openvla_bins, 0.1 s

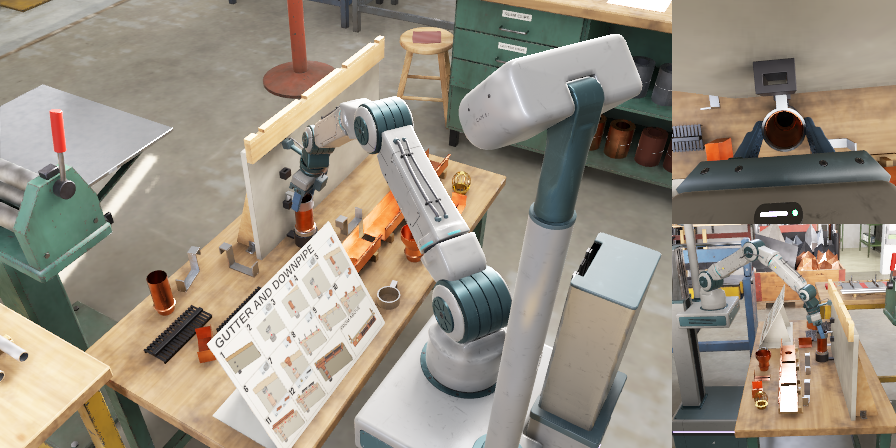R -89 -65 1757, -22 63 74, 53 -56 64, 57. Base. Camera 1211, -4 -77 -64

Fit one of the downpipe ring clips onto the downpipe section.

128 129 129 128 128 128 107 128 128 128
